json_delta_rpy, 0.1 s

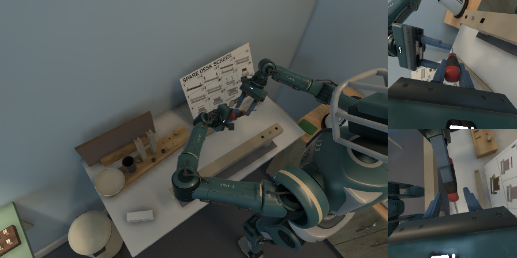R 476 12 219, -17 60 -78, 98 9 -15, 52. L 471 61 223, 1 -87 -50, -17 49 -85, 28. Base. Camera 22 588 1220, 42 -29 -86, -56 -83 0

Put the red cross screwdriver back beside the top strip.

{"right": {"position": {"x": -1.1, "y": 2.5, "z": -4.2}}, "left": {"grip": 0.00}}
